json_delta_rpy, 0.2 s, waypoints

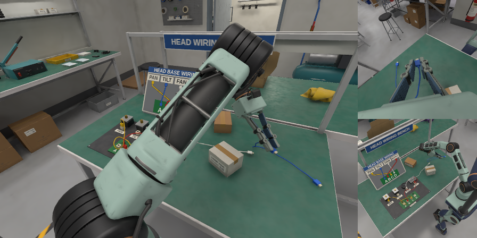R 521 -194 979, -42 -66 -63, -85 53 1, 17. Base. Camera -6 -178 1408, 69 46 -56, 51 -86 -8

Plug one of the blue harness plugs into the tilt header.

{"arm": {"position": {"x": -34.4, "y": 2.9, "z": 52.9}, "rotation": {"roll": 1.1, "pitch": -0.2, "yaw": -7.5}, "grip": 0.00}, "base": {"forward": -0.1, "left": -0.1, "turn_left": 0.0}}
